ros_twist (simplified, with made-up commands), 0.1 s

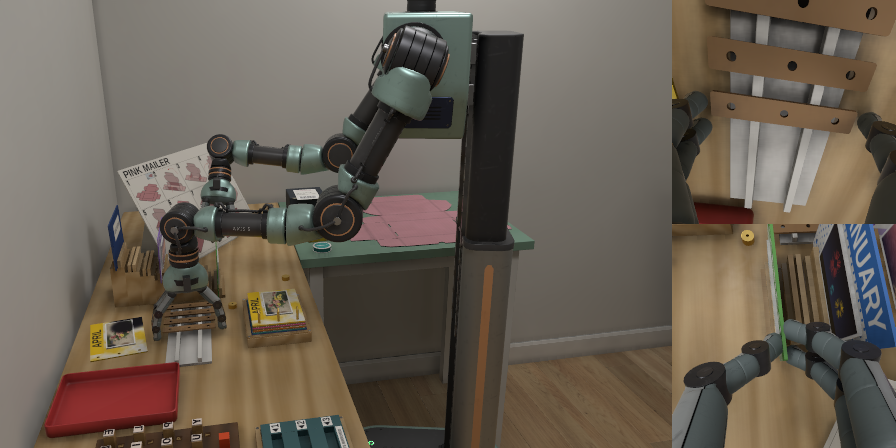R 550 -61 114, -3 59 -81, 97 20 11, 0, tips 0 -8 145, 12 6 146, -12 6 146. L 532 253 23, 1 0 -100, -93 -36 -1, 118, tips 0 69 146, 12 -67 147, -12 -67 147. Base. Camera 132 1413 668, 7 -94 -33, -100 -7 -1

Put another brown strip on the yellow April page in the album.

right_twist: {linear: {x: 0.000, y: 0.000, z: 0.000}, angular: {x: 0.00, y: 0.00, z: 0.00}}
right_gripper: {position: 0.000}
right_thumb: {thumb_x: 0.000, thumb_y: 0.000, thumb_z: 0.000}
right_index: {index_x: 0.000, index_y: 0.000, index_z: 0.000}
right_middle: {middle_x: 0.000, middle_y: 0.000, middle_z: 0.000}
left_twist: {linear: {x: 0.000, y: 0.000, z: 0.000}, angular: {x: 0.00, y: 0.00, z: 0.00}}
left_gripper: {position: 0.111}
left_thumb: {thumb_x: 0.000, thumb_y: -0.020, thumb_z: 0.010}
left_index: {index_x: 0.000, index_y: 0.040, index_z: 0.020}
left_middle: {middle_x: 0.000, middle_y: 0.000, middle_z: 0.000}
cmd_vel: {linear: {x: 0.000, y: 0.000}, angular: {z: 0.00}}
